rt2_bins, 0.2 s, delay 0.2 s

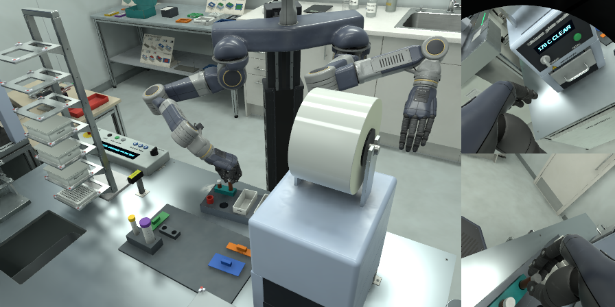R 332 -249 98, -1 5 -100, 8 100 5, 5, tips 15 36 124, 23 55 125, 5 57 125, -10 43 56, -22 42 51. L 462 269 305, 0 0 -100, -87 50 0, 96, tips 15 12 123, 21 -106 124, 4 -106 125, -13 -107 122, -28 -104 102. Base. Camera 1340 -207 898, -82 -2 -57, 3 100 -8

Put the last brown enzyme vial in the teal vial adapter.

0 128 128 124 128 128 128 255 128 128 128 128 128 128 128 128 128 128 128 128 128 128 128 128 128 128 128 128 128 0 128 128 128 128 128 128 128 128 128 128 128 128 128 128 128 128 128 128
